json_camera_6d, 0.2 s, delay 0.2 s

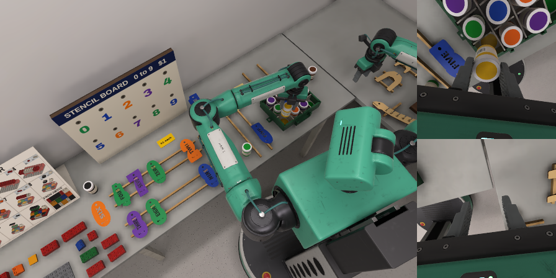R 670 -275 1297, 6 45 89, 87 -47 17, 48. L 337 -138 1255, 6 45 89, 98 12 -13, 41. Base. Camera 1221, -7 -44 -89
{"right": {"position": [0.670, -0.275, 1.297], "rotation": [-0.493, -0.763, 0.417, 0.868, -0.466, 0.174], "gripper": 0.048}, "left": {"position": [0.337, -0.138, 1.255], "rotation": [0.164, -0.885, 0.435, 0.985, 0.120, -0.126], "gripper": 0.041}, "base": [0.000, 0.000, 0.000]}

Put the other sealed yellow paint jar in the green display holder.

{"right": {"position": [0.668, -0.275, 1.296], "rotation": [-0.493, -0.764, 0.417, 0.868, -0.466, 0.173], "gripper": 0.048}, "left": {"position": [0.343, -0.139, 1.254], "rotation": [0.176, -0.885, 0.430, 0.982, 0.128, -0.137], "gripper": 0.035}, "base": [0.000, 0.000, 0.000]}
